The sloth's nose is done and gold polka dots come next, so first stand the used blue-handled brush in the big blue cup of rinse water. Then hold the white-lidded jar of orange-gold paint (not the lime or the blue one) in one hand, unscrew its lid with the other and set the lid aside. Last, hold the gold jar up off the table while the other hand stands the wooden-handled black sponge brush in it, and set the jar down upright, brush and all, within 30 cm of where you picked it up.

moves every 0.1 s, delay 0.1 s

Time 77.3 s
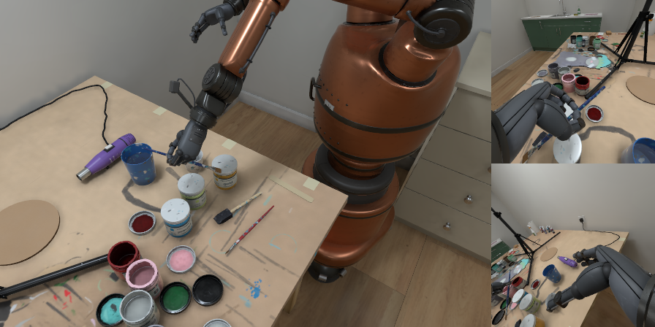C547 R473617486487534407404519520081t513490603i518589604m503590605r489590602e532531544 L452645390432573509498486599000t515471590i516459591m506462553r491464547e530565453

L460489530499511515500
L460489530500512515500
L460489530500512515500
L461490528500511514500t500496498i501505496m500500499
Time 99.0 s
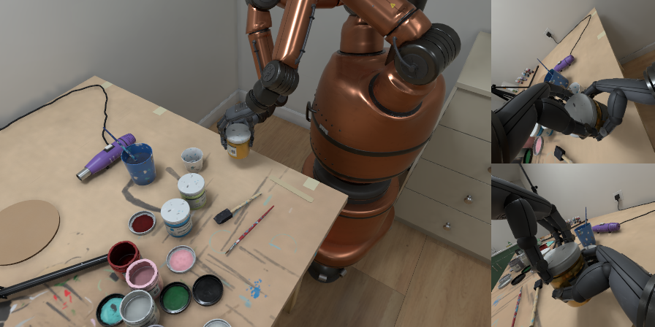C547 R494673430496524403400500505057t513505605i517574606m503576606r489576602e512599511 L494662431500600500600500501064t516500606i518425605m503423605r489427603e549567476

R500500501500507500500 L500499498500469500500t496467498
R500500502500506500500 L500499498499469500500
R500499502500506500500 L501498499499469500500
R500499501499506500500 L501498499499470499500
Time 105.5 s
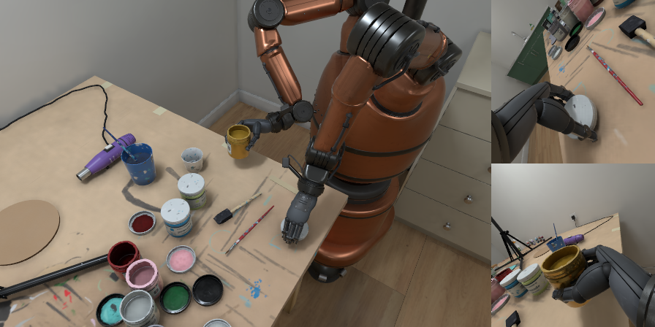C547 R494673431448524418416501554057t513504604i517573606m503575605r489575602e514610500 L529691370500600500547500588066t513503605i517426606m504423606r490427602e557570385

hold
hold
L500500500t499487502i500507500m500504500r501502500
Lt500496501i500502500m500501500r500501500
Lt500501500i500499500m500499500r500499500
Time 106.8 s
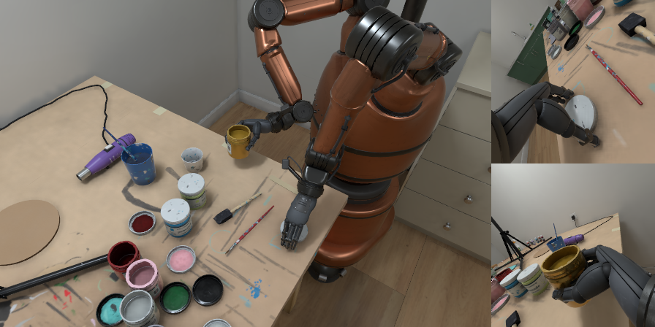C547 R494673431448524418416501554057t513504604i517573606m503575605r489575602e514610500 L529691369500600500547500588081t513510603i517414605m503410605r489410602e557571384

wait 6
L500499500
Rt501540491m500488498 L500498500
L501495500
L501491501500501500500
L499482502500504500500
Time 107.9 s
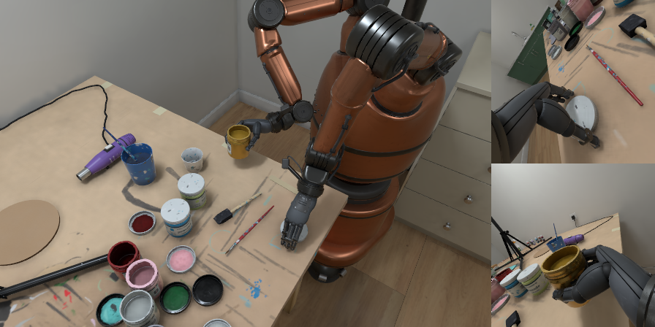C547 R494673430448524418416501554057t512504604i517573606m503575605r489576602e514610500 L529690369500600500547500588081t513510603i517414605m503410605r489410602e557570385

L497475503500508500500
L495479506500513500500
L493488507500517500500
L492494507500519500500
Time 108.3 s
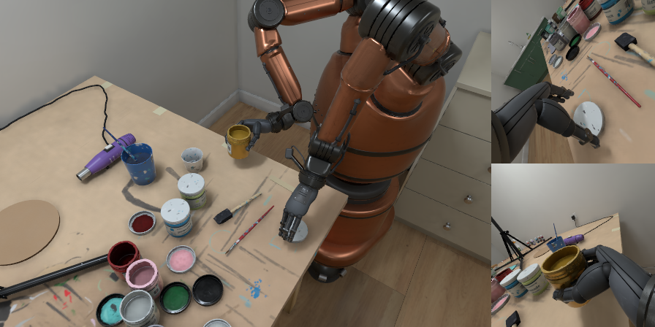C547 R494673431448524418416501554057t512504604i517573606m503575605r489576602e514610500 L528682371500600500560500580081t513510603i517414605m503410605r489410602e563561386

L492497507500519500500
L493497507500519500500
L493497507500519500500
L492498508500519500500
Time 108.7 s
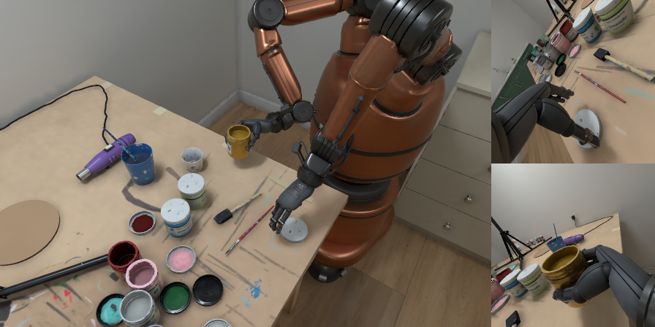C547 R494673430448524418416501554057t512504604i517573606m503575605r489576602e514610500 L525680374500600500578500562081t513510603i517414605m503410605r489410602e565561385

L492498508500518500500
L493498507500518500500
L493498507500519500500
L493498507500519500500
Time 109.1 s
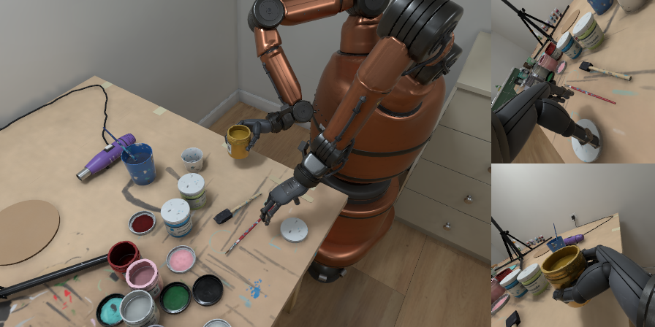C547 R494673431448524418416501554057t512504604i517573606m503575605r489576602e514610500 L521680378501600500594500534081t513510603i517414605m503410605r489410602e569561382

L492497508500518500500
L492497507500518501500
L493498507501519500500
L493498508501519500500
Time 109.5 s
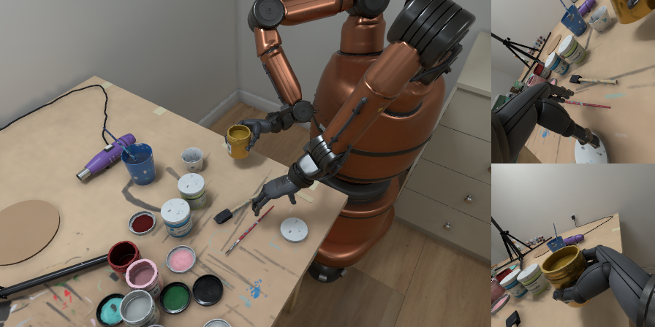C547 R494673431448524418416501554057t512504604i517573606m503575605r489576602e514610500 L517679381500600499600500506081t513510603i517414605m503410605r489410602e573563377

L492498508500519500500
L492499508500519500500
L493499508501518500500
Rt503540491i500480497 L493500507501518500500
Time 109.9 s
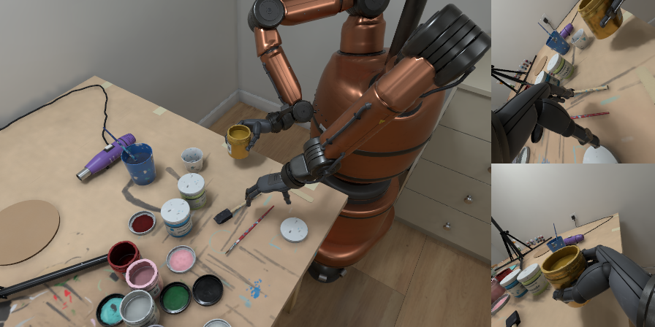C547 R494673431448524418416501554057t512504604i517573606m503575605r489576602e514610500 L514678384501600499598499481081t513510603i517414605m503410605r489410602e578567372

L492501507500519501500
L492502508500519501500
L492503508500518500500e510535486
L491505509500518500500e503535490
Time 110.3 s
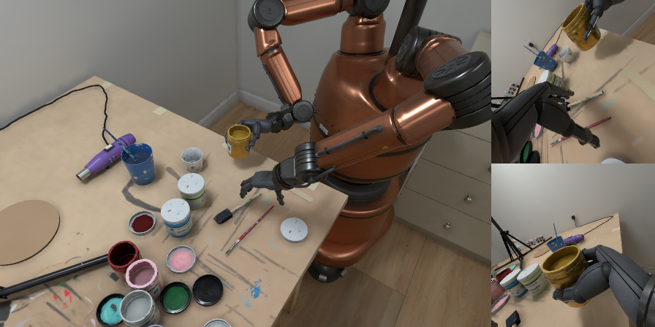C547 R494673430448524418416501554057t512504604i517573605m503575605r489576602e514610500 L510679388500600499587499451081t513510603i517414605m503410605r489410602e588585361

L491507510501519500500e498534493
L491511509501518500500e494534496
L491513509500517500500e491531499
L493513508500514500500e490525501
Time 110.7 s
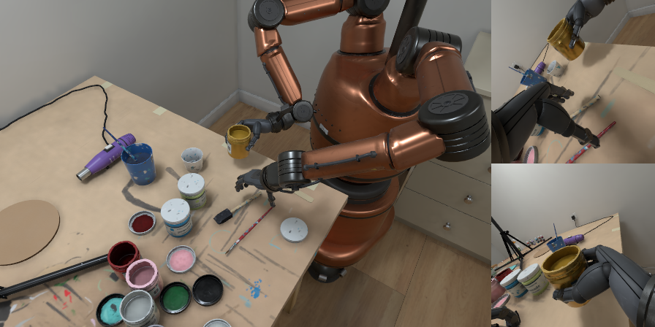C547 R494673430448524418416501554057t512504604i517573605m503575605r489576602e514610500 L506683391501600500570500429081t513510603i517414605m503410605r489410602e586600359

L495510506500510500500e491516502
L497505503
L499502501
L500500501500500500500
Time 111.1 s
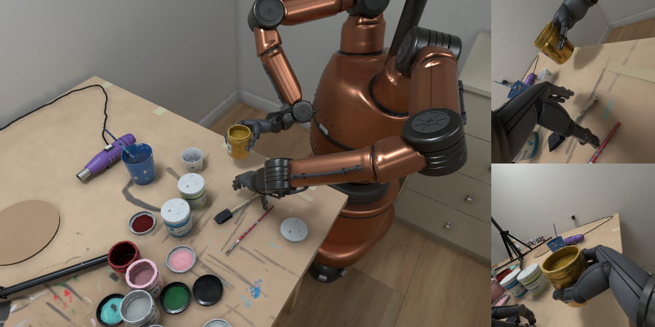C547 R494673430448524418416501554057t512504604i517573605m503575605r489576602e514610500 L504687393501600500561499421081t513510603i517414605m503410605r489410602e583604360

hold
hold
Rt504540491i500480498 Lm500506500r500501500
Li498497499m500528496r500518501
Li497497499m501547478r501546487
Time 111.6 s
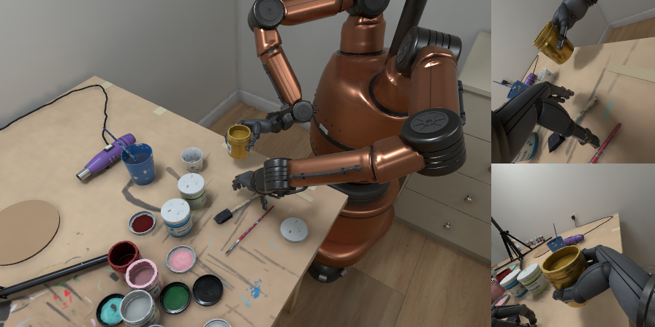C547 R494673431448524418416501554057t513504604i517573605m503575605r489576602e514610500 L504687394501600500561499421081t513510603i517414605m503413605r489411603e583605360

Li496497499m502545463r502553466
Lm501526465r502537453
Lm500508480
Lm501502493
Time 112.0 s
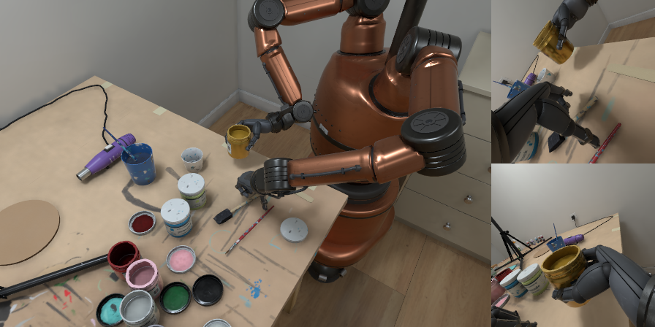C547 R494673430448524418416501554057t513504604i518573605m503575605r489576602e514610500 L504687394501600500561499421061t513510603i514412604m505462573r491465573e583604360

Lm500501495
Lt500495501i500505501
Lt500490499i500511496m500500497
Lt500487495i500512492
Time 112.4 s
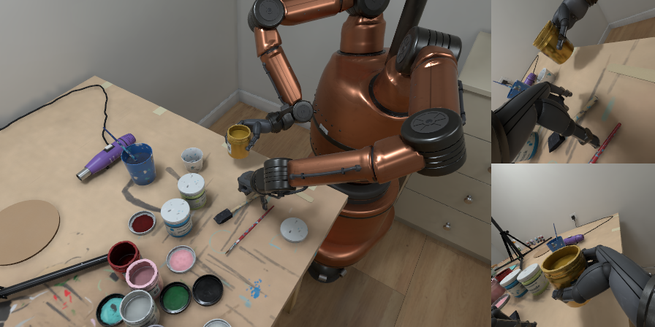C547 R494673430448524418416501554057t513504604i518573605m503575605r489576602e514610500 L504687394501600500561499421056t513508604i513416605m505464563r491467556e583604360

Lt500487488i500509489
Lt500489488i500508489
Lt500489491i500510493
Lt501489496i501511496
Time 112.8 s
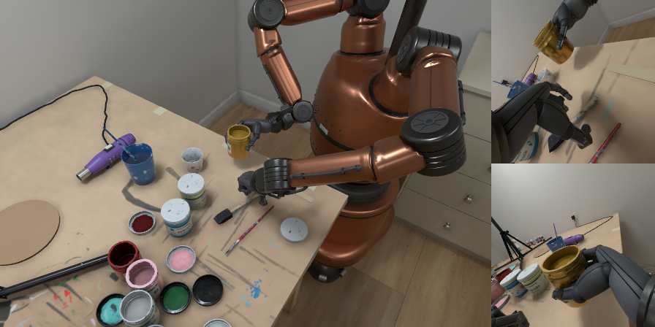C547 R494673430448524418416501554057t513504604i518573605m503575605r489576602e514610500 L504687394501600500561499421033t513492593i513430594m505463562r491467556e583604360

Lt500493499i500503500
Lt500496499i500503499m500500499r500499499
Li500503500m501500500
Lm500500501
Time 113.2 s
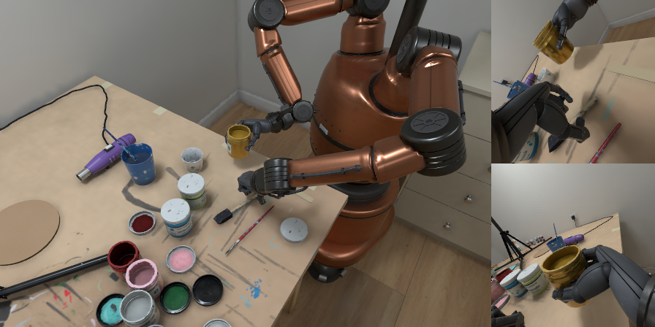C547 R494673430448524418416501554057t513504604i518573605m503575605r489576602e514610500 L504687394501600500561499421021t513484591i513437592m505463562r491466556e583604360

Lt500499500m500500501r500500501
Li500503499m499500500r500501500
Lt501494499i501507498m500500497r500500498
Lt500499500i500502500m500500499r501500500
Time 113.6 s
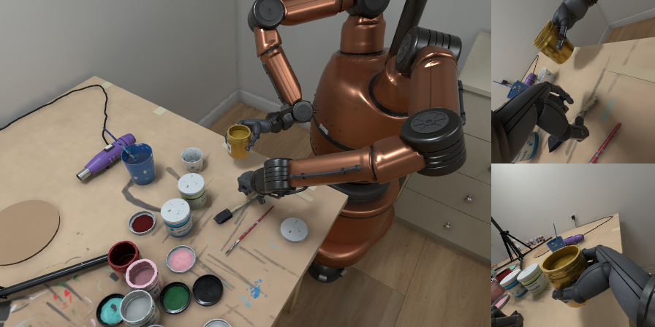C547 R494673430448524418416501554057t513504604i518573605m503575605r489576602e514610500 L504687394501600500561499421016t513481590i514442591m505463562r491466555e583604360

L500501501i500498501r500500501
L500503503t500502501
L500504504500500501500m500500501
L500504503
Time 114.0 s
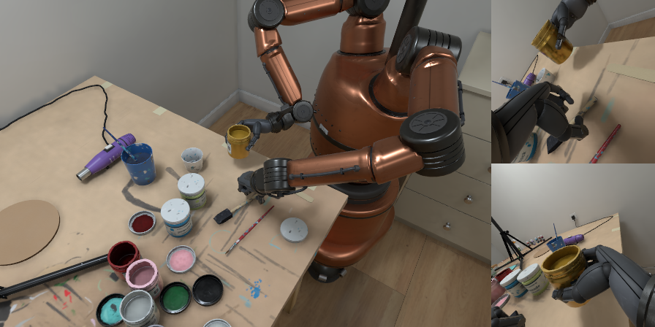C547 R494673430448524418416501554057t513504604i518573605m503575605r489576602e514610500 L504688395500600500561500421017t514481591i514441592m505464562r492466556e582605360

L500504502
L499504503
L499505503
L500505503
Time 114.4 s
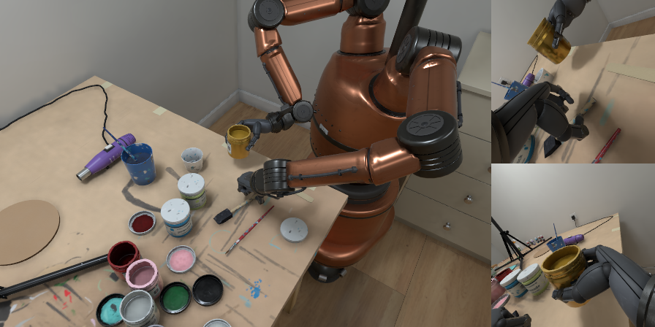C547 R494673430448524418416501554057t513504604i518573605m503575605r489576602e514610500 L504690396500600500561500421017t514481591i514441592m505464562r491466556e582606360

Rt502540491 L500504502
L500504502
L500505501
L500505500
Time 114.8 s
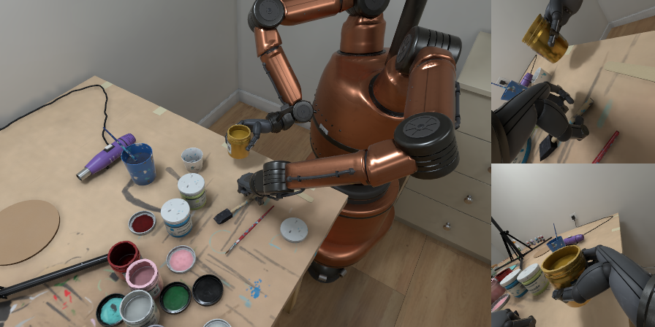C547 R494673430448524418416501554057t513504604i518573605m503575605r489576602e514610500 L504692396500600500561500421017t514481591i514441592m505464562r491466556e581607360

L500505500
L500505500
L500505500
L501505501
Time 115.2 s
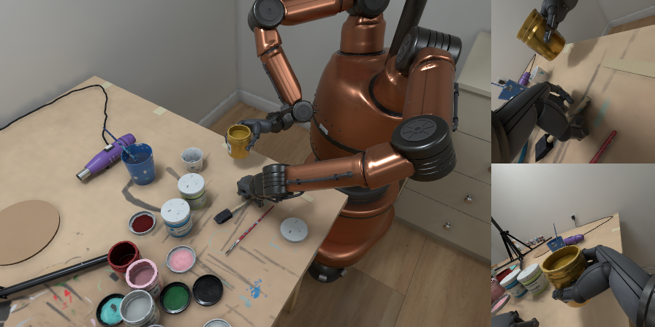C547 R494673430448524418416501554057t513504604i518573605m503575605r489576602e514610500 L504695396500600500561500421017t514481591i514441592m505464562r491466556e581609361

L501505501
L501499500
R500500500
hold
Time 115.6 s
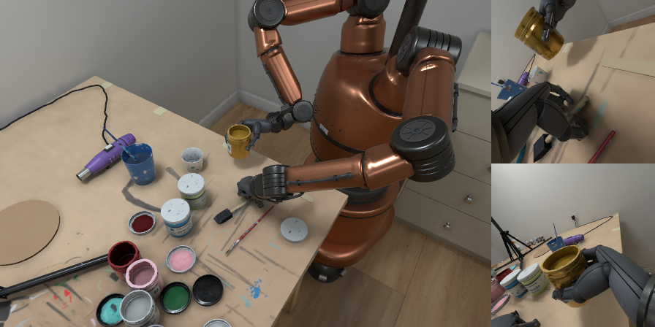C547 R494673430448524418416501554057t513504604i518573605m503575605r489576602e514610500 L504695396500600500561500421017t514481591i514440592m505464562r491466556e580610361

hold
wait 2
Lt501495500i500505500
hold
Li501505500
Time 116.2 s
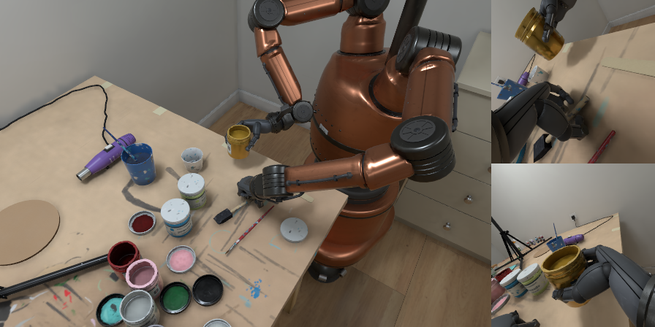C547 R494673430448524418416501554057t513504604i518573605m503575605r489576602e514610500 L504695396500600500561500421014t514479591i514442592m505464562r491466556e580610361

Lt500497500i500505500
Li501505500
Li500505500
Lt500498500i501505500
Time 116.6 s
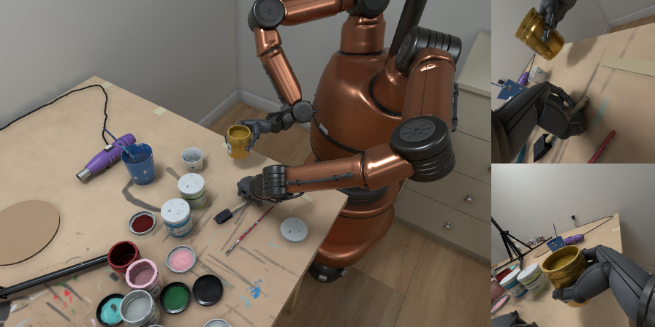C547 R494673430448524418416501554057t513504604i518573605m503575605r489576602e514610500 L504695396500600500561500421007t514475591i515448592m505464562r491466556e580610361

Lt500497500i500505500
Lt500496500i501505500
Li500505500
Lt500500499i500501499
L501501500t501498497i501503497m500500499r500500499
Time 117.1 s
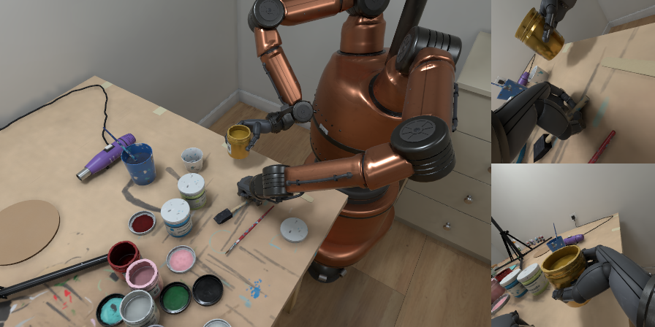C547 R494673430448524418416501554057t513504604i518573605m503575605r489576602e514610500 L504695396500600500561500421002t514473591i516453592m505464562r491466556e580610361

Lt501495496i501505496m500500497r500500497
L500501500t501494497
Rt501540491m501488498 L500501501t500494498i501506498m500500497
L500501501m500500497r500500498
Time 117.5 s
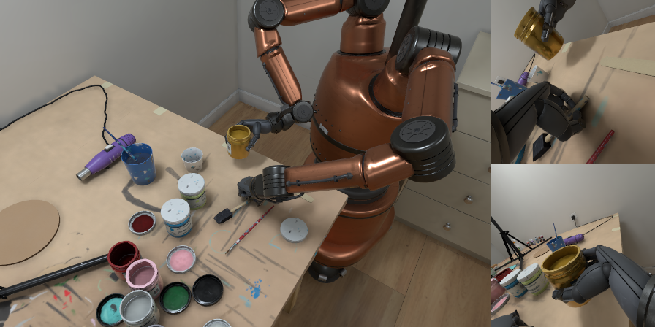C547 R494673430448524418416501554057t513504604i518573605m503575605r489576602e514610500 L504696396500600500561500421001t515473590i516455591m505463560r491466553e580610361

L500502500r500500498
Lt501493498m500500497r500500498
L501501500t501494498r500500498
hold
